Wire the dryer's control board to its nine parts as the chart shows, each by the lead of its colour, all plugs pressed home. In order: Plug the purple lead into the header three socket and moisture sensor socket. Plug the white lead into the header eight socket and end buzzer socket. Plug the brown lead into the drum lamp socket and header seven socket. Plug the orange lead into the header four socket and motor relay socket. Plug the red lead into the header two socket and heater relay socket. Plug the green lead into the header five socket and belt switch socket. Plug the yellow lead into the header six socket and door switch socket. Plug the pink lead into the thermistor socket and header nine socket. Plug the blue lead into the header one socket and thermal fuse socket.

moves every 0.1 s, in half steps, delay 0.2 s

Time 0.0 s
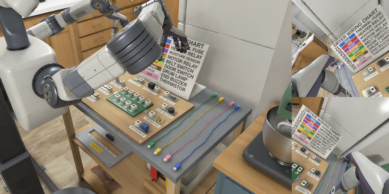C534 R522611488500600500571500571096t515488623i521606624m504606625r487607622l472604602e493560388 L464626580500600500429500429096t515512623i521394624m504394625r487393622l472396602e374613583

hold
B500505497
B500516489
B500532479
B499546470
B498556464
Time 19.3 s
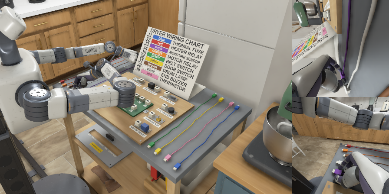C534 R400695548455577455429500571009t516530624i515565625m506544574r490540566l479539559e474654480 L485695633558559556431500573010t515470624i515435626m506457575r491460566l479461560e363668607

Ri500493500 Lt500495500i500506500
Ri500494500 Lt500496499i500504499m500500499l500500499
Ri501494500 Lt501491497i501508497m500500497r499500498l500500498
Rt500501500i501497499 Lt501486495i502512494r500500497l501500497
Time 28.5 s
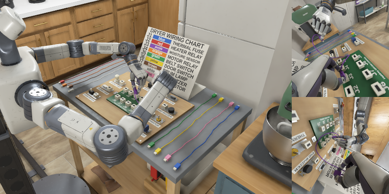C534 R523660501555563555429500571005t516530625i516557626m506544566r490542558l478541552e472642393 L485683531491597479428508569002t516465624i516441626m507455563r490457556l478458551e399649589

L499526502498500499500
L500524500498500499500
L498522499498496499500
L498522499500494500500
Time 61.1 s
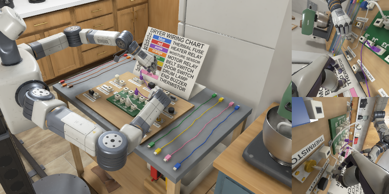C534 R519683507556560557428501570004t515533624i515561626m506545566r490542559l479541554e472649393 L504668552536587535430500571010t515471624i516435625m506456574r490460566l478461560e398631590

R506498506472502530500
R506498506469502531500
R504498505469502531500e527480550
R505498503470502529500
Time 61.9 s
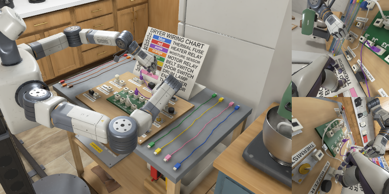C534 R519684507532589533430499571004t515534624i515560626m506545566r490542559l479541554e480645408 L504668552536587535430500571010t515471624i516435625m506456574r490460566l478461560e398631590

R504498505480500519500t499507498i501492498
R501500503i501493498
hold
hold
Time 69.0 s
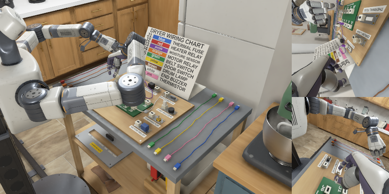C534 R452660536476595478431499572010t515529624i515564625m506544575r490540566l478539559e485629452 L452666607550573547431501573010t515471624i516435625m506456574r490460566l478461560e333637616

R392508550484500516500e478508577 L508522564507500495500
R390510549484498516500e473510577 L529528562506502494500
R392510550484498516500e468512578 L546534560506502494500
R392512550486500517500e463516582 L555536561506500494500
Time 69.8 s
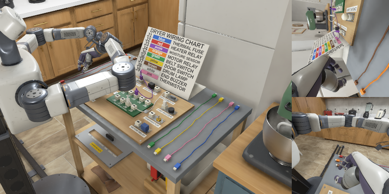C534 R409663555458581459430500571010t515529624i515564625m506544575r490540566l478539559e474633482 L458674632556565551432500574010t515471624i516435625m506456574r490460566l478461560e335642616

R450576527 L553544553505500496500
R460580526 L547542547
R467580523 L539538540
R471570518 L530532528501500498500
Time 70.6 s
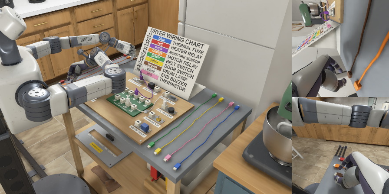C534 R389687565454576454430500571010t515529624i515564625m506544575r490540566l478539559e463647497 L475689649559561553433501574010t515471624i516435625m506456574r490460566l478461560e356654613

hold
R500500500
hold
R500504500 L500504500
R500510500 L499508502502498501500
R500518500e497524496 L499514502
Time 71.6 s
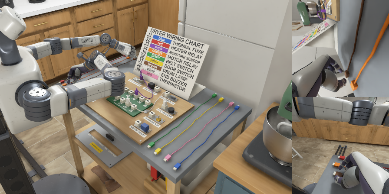C534 R389692566454577455430500571010t515529624i515564625m506544575r490540566l478539559e462652497 L475692650558560554432500573010t515471624i516435625m506456574r490460566l478461560e357655612

R500510500 L498510499
L500504500
hold
hold
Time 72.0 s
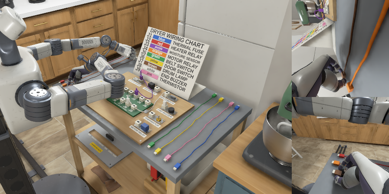C534 R389695566454577455430500571010t515529624i515564625m506544575r490540566l478539559e461654497 L475694650558561554432500573010t515471624i516435625m506456574r490460566l478461560e358656612

hold
Rt499504500i500496500 Lt500495500i500504500
hold
Ri500496500 Li500505500
R500500500t499504500i500495500 Lt500496500i500505500
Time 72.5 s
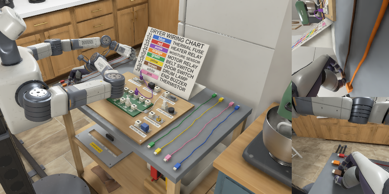C534 R389695566454577455430500571008t516530624i515563625m506543575r490540566l478539559e461654497 L475695650558561555432500573008t515469624i516437625m506456574r490460566l478461560e358656612

Rt499504500 Lt500497499i500503499
Rt499502499i500498499 Lt500492497i501508497m500500498r500500498l501499498
Rt500507498i501494498m500500498r500501499l501500499 Lt501488496i502512496m500500497r500500497
Rt501511496i502490496m500500497r500500497l501500497 Lt501487496i502512496l501499497
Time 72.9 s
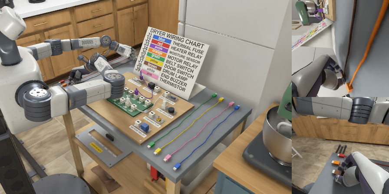C534 R389694566454577455430500571005t516532625i515560626m506543575r490540566l478539559e461654497 L475695650558561554432500573005t515467625i515439626m506456574r490460566l478461560e358656612

Rt500507498i501494498 Lm500500497r500500497
Rt500505499i501496499m500500497r500500497 Lm500500497r500500497l500500498
Rm500500497r500500497l500500498 Lm500500497l500500498
Rm500500497l500500498 Lm500500497r500500497l500500498
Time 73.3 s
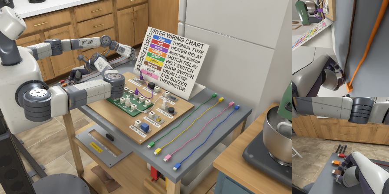C534 R389695566454577455430500571004t516533624i516559625m506544572r490540563l479539557e461654497 L475695650558561555432500573003t515466624i516440625m507456570r490460562l479460556e358656612

Rt500504499i500495498m500500497r500501497l500501498
Lm500500497r500499497l500499498
Rm500500497l500501499
Lm500500497l500499498
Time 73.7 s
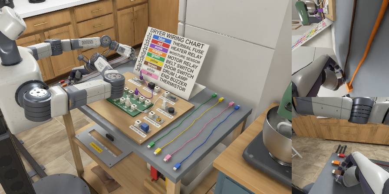C534 R389695566454577455430500571004t516532624i516560625m506544568r490540560l479540554e461654497 L475695650558561555432500573003t515466624i516440625m507456567r490460559l479460554e358656612

R500490500 L498492499m500500497r499499498l500499498
R503476502 L497480498
R511452501503500499500 L491458492499500502500e485470510
R517432498507500495500 L486440483495500504500e482456513
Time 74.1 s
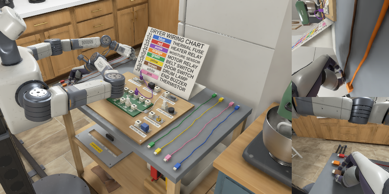C534 R389694566454577455430500571004t515532624i516559625m506544566r490541559l478541554e461654497 L475694650558561554432500573003t515466624i516440625m507456563r490458557l478459552e357656612

R530418487513500489500 L478430469490500510500e476444514
R539414476518500480500 L469432457483500518500
R549418466523500476500t501506499r500501499 L459436447477500524500
R554418461527500472500t501507498i501494498l500500499e543414439 L454440440471500527500
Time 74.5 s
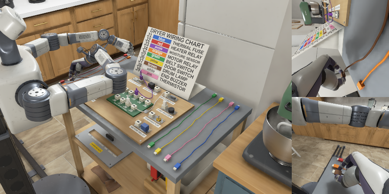C534 R393681565458581460430499571004t515532624i516559625m506544566r490541559l478541554e465646495 L472683646555566552432500573003t515466624i516440625m507456563r490458556l478458551e354649614

R556424458529500473500t501508498i501492498m500501498r500501498l500501498e542416429 L450446438469498531500e487452507
R557424456527500472500t501509497i501491497e536422428 L453446437468498533500e493452501
R560432454527500472500t501510497i502490497m500501498r500501498 L452442439468500533500e500450500
R565450449528500470500t501512496i502489496m500500498l500500499 L451448436468500533500
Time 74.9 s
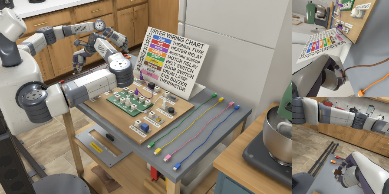C534 R404666558474594476430499571004t516533624i516559625m506545565r490542558l478541552e473631484 L462672634541583539431500572003t515466624i516440625m507456563r490458556l478458551e350640616

R570470448528500470500 L453448437469500531500
R577486444528500470500 L455448436468500533500
R581498442528500470500e527490394 L466458433468500533500
R583504441528498470500e523498389 L483468428470500534500
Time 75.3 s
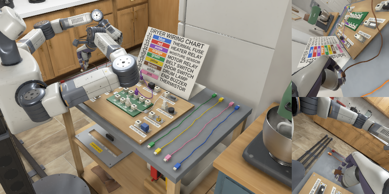C534 R418657549494600495430499572004t516533624i516559625m506545563r490543557l478541551e479620468 L452663621522595521431501572003t515466624i516440625m507456563r490458556l478458551e349632616

R586508440527498472500e518506386 L504486424471500532500
R586508440527500472500 L523500419469498531500
R586508440528500470500 L536512415469498531500
R584508439528500470500 L542516413469500531500e578502475
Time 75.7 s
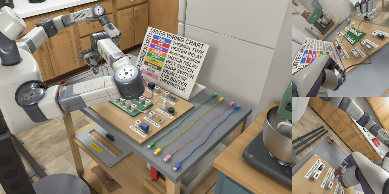C534 R435658538513598514430499571004t516533624i516559625m506545563r490543556l478541551e484620447 L448657606501600501430500572003t515466624i516440625m507456563r490458556l478458551e354628614

R584508439528500470500 L542516413469500531500
R583508441528500470500t501510497i501490497r499501499 L539518414471500532500
R585508442528500470500i501489496 L539518414471498532500
R585510442528500470500t501507498i501492498e459532381 L540518417470498529500
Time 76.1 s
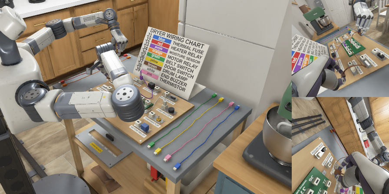C534 R452659527533589533430500571004t516533624i516559625m506545563r490543556l478541551e484625423 L455660589480596480430500571003t515466624i516440625m507456563r490458556l478458551e369628610

R581510445527500472500t501503499i501496499 L537528422473498528500
R573508447526500473500m500500501r500499501l501500501 L531538432477500524500t503488496m500499500r500499500e554528464
R556508461521500479500m500500502r500499502 L522556453484500516500e537532475
R541506472512500486500t500505499m500500503l501500502 L512568475491500509500
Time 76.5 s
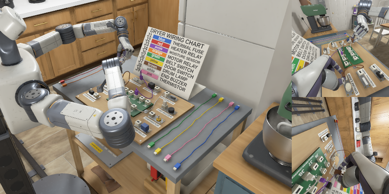C534 R469660517548573548429500571005t516533624i516560625m506545563r490543556l478541551e477632400 L462664572463585463429499571003t515466624i516440625m507456563r490458556l478458551e383633603

R520502488507500492500 L503570490495500504500
L500562500
R500500500 L500542500
L500526500
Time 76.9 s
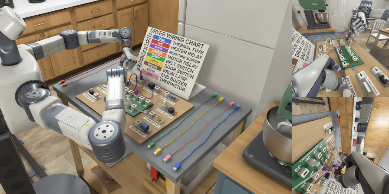C534 R476660512554564554429500571005t516532624i516560625m506545566r490542558l478541553e470635389 L464676567457580458429499571004t516466624i516440625m507455563r490458556l478458551e389640599

L500512500
Lt500488497i502512496
hold
hold
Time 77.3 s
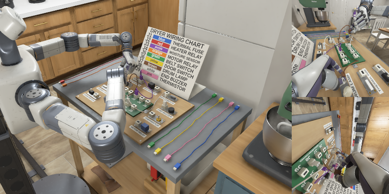C534 R476660512555564554430500571005t516533624i516560625m506545566r490542558l478541553e470635389 L464681567457580458429499571004t516466624i516440625m507455563r490458556l478458551e389643599

hold
L500500500496500500500
L500504500491500500500
L500508500
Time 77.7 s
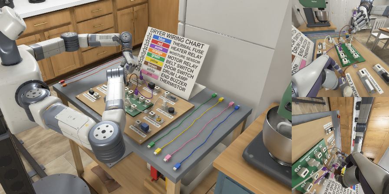C534 R476660512555564554430500571005t516533624i516560625m506545566r490542558l478541553e470635389 L464681567457580458429500571004t515466624i516440625m507455563r490458556l478458551e389643599

L500508500495502502500
L500506500
L501506498501500498500
L498502499509500489500
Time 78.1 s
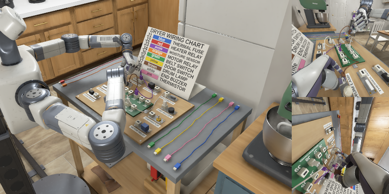C534 R476660512555564554430500571005t516533624i516560625m506545566r490542558l478541553e470635389 L464682567457578454430503571004t515466624i516440625m507455563r490458556l478458551e389645598

L497500498516500479500e465482526
L495498497521500475500
L496498495524498474500
L496498495524498474500
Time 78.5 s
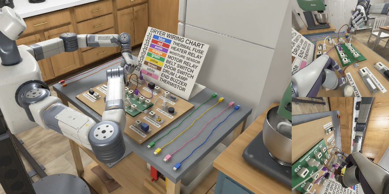C534 R476660512555564554430500571005t516533624i516560625m506545566r490542558l478541553e470635389 L464683567464584460430504571004t515466624i516440625m507455563r490458556l478458551e386644600

L497500498524500474500
L497500498524500474500
L497500498521500475500
L497500498514500483500
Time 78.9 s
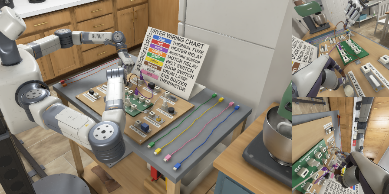C534 R476660512555564554430500571005t516533624i516560625m506545566r490542558l478541553e470635389 L463683567479594474430504572004t516466624i516440625m507455563r490458556l478458551e379641605

L498500499
hold
hold
L502502501499496502500t501484494i503516494
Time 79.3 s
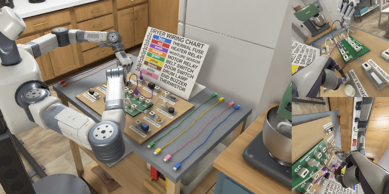C534 R476660512555564554430500571005t516533624i516560625m506545566r490542558l478541553e470635389 L463683566489598482431505572004t516466624i516440625m507455563r490457556l478458551e374639608

L501504503496494503500t501483493i503517493
L501506503496494503500t501481493i503518493
L500508504497496501500
L500510500
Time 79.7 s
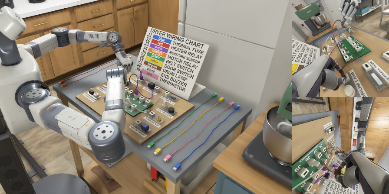C534 R476660512555564554430500571005t516533624i516560625m506545566r490542558l478541553e470635389 L463683567488597481429505570003t516466624i516441625m507455563r490457556l478458551e374639608

L501510498498498499500e499498502
L500510500
L499512502498500499500
hold
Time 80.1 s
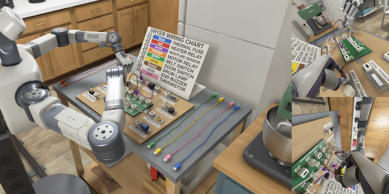C534 R476660512555564554430500571005t516533624i516560625m506545566r490542558l478541553e470636389 L463683567489597479428507569003t516466624i517441625m507455563r490457556l478458551e373639608

hold
hold
L501512498502500501500t502473489i504526488
L499512497503500499500t503468486i505531485
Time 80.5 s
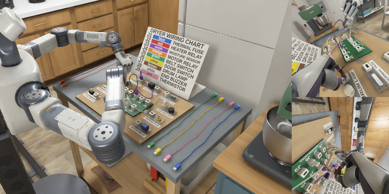C534 R476660512555564554430500571005t516533624i516560625m506545566r490542558l478541553e470636389 L463683567490597479428508569003t516466624i517441625m507455563r490457556l478458551e373639609

L499512497504500500500t503468485i505531484
L498514499504500500500t504467485
L500516500503500499500
L498518499499500497500
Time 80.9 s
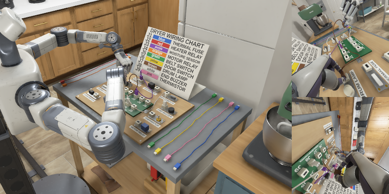C534 R476660512555564554430500571005t516533624i516560625m506545566r490542558l478541553e470636389 L463684567490598480428507569002t516465624i516441625m507455563r490457556l478458551e372639609

L497522501
L497524501497500498500
L498526499
L498526499498500499500
